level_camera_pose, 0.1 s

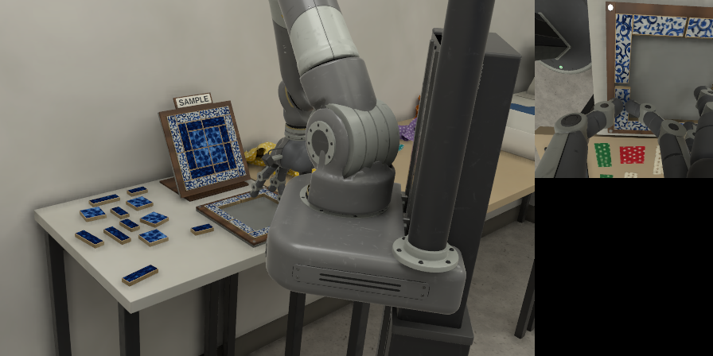R 95 622 1327, 0 100 0, -65 0 76, 2, tips 0 -13 176, 30 107 170, 0 12 178, -30 107 170. Base. Camera 1482, 2 39 92, 100 -6 0
R524656582500600500435500576002t500500500i500500500m500500500r500500500 B500500500

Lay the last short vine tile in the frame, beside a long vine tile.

R524656582500600500435500576000t500504498m500494498
